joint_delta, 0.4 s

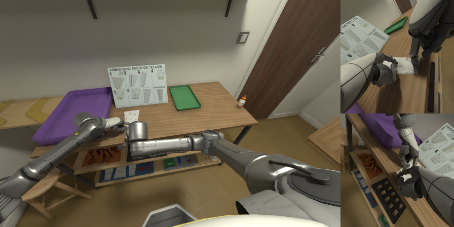R joints 45 16 -68 111 18 -89 64, 522 95 14, -5 -2 -100, 92 39 -6, 0, tips 27 85 102, 31 122 130, 6 44 71, -11 41 63. L joints 34 47 -42 107 58 -56 0, 634 179 6, 4 -5 -100, -63 78 -6, 0, tips 27 -84 102, 31 -119 131, 5 -43 69, -10 -41 64. Torso joints 701. Base. Head -14 44. Camera 131 -19 604, 70 -17 -70, -24 -97 0

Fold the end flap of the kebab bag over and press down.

R511495511495527483493500t500500500i501496502m501500499r500500500 L505497493495498489502500t500500501i499507503m500500499r500500500 T499 B500500500
